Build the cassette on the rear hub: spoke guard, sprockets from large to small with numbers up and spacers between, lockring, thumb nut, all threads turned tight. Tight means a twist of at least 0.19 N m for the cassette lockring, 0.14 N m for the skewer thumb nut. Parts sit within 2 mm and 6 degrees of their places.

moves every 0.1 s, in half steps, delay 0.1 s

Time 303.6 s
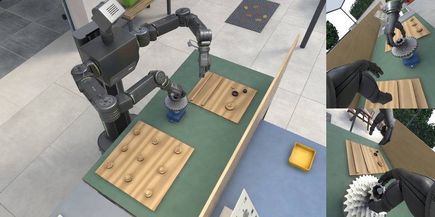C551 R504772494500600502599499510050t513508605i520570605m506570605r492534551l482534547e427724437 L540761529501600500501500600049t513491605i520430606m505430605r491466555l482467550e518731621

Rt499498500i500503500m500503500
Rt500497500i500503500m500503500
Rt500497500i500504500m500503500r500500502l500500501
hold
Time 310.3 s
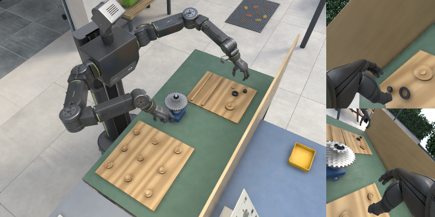C551 R486761447500600500600500497059t512503605i520576605m505576605r492534555l482533550e391723424 L596778531502600499416502555049t513491605i520430606m505430605r491466555l482467550e527722601

L498602501
L496604500
L496596500
L496576500
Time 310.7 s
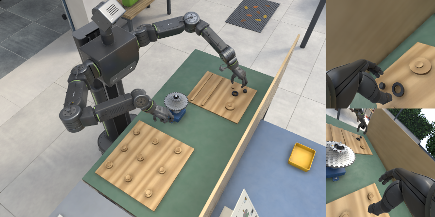C551 R486762447500600500600500497059t512503605i520576605m505576605r492534555l482533550e391723424 L596794531502600499416502555049t513491605i520430606m505430605r491466555l482467550e528728598

L496556502
L496534502
hold
hold
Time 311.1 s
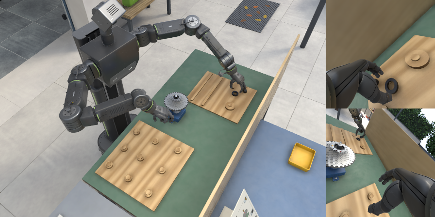C551 R486761447500600500600500497059t512503605i520576605m505576605r492534555l482533550e391723424 L596801531502600499416502555049t513491605i520430606m505430605r491466555l482467550e529730597

hold
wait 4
L495506496
L493516490501502497500
L493524490
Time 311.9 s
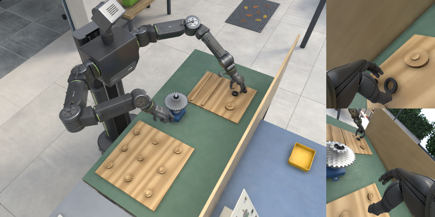C551 R486761447500600500600500497059t512503605i520576605m505576605r492534555l482533550e391723424 L596802531502600499416502555049t513491605i520430606m505430605r491466555l482467550e529731596

L494530494
L496530497
L497528499
L496520502
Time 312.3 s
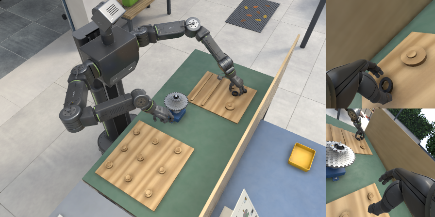C551 R486762447500600500600500497059t512503605i520576605m505576605r492534555l482533550e391723424 L596807530503600499417503555049t513491605i520430606m505430605r491466555l482467550e529733595

hold
hold
hold
hold
Lt500497499i500504499m500505500
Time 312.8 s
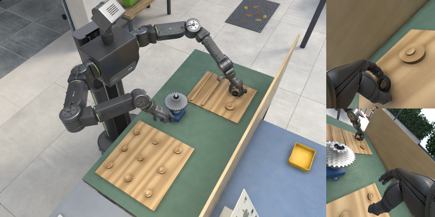C551 R486761447500600500600500497059t512503605i520576605m505576605r492534555l482533550e391723424 L596809530503600499417503555049t513491605i520430606m505430605r491466555l482467550e530734594

hold
Lt500496500i500505500m500505500
Lt500495500i500505500m500505500
Li500505500m500505500
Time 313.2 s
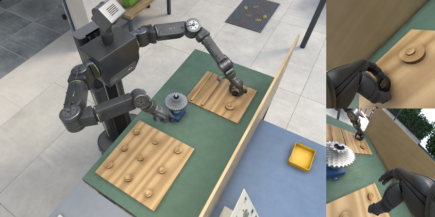C551 R486761447500600500600500497059t512503605i520576605m505576605r492534555l482533550e391723424 L596809530503600499417503555038t513487605i520436605m505436605r491466555l482467550e530734594

Lt500496500i500505500m500505500
Lt500501500m500499500
Lt500495499i500501500m500502499
Lt501485497i499504499m500506498r500500498l501500498
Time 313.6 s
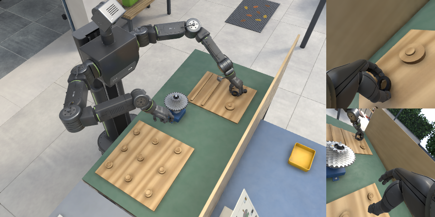C551 R486761447500600500600500497059t512503605i520576605m505576605r492534555l482533550e391723424 L596809530503600499417503555035t513486604i520439605m505438605r491466555l482467550e530733594

Lt501479495i499507498m500509497
L497492499t501481496i499508498r500500497l501500498
L497480499t501481496i499510498m500511497l501500498
L497468499t502481496r500500498
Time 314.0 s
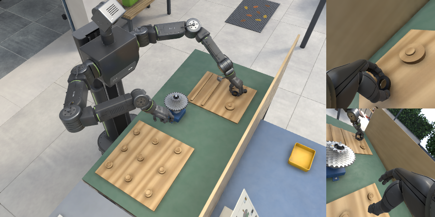C551 R486762447500600500600500497059t512503605i520576605m505576605r492534555l482533550e391723424 L596807530503600499417503555033t513484604i520439605m505438605r491466552l483467547e529733595

L496460500t502480495r500500498l500500498
L496464502t502479495r500500498l500500498
Li498510498m500511497r500500498
Lt502478495r500499498l500499498
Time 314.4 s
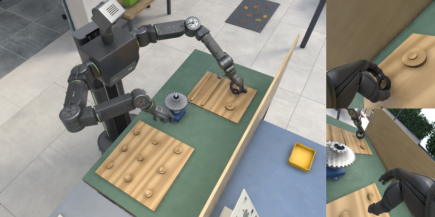C551 R486761447500600500600500497059t512503605i520576605m505576605r492534555l482533550e391723424 L596803530503600499417503555033t513484604i520439605m505438605r492466550l482467545e529732596

L497494499r500499498
hold
hold
L486490494
L470482491500502500500r500499499l500499499
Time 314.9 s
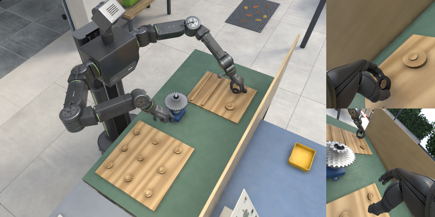C551 R486762447500600500600500497059t512503605i520576605m505576605r492534555l482533550e391723424 L596802530503600499417503555033t513484604i520439605m505438605r492466548l482466544e529731597

L448470483500506500500
L428460475500508500500
L410448467500512500500
L396440463500514500500
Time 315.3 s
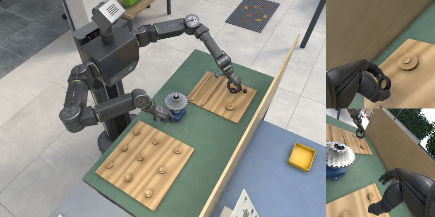C551 R486762447500600500600500497059t512503605i520576605m505576605r492534555l482533550e391723424 L588798527503600499418503558033t513484604i520439605m505438605r492465547l482465543e528729601

L387436458500514500500
L383432458501514502500e492478518
L380434458501516502500e494476510
L380434458501516502500e496474505
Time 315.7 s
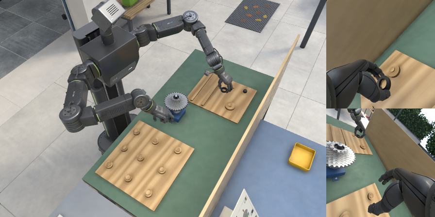C551 R486761447500600500600500497059t512503605i520576605m505576605r492534555l482533550e391723424 L571788520503600499423503564033t513484604i520439605m505438605r492465547l482465543e526726605

L380434458501516502500e498474496
L380434458501516502500e501474488
L380434458501516502500e502470483
L379432456501516502500
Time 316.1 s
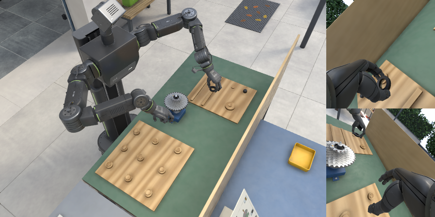C551 R486762447500600500600500497059t512503605i520576605m505576605r492534555l482533550e391723424 L552778513503600499428503570033t513484604i520439605m505438605r492465547l482465543e526722605

L379432456501516502500
L379434456501516502500
L380434458501516502500
L382438457500514500500e503450446
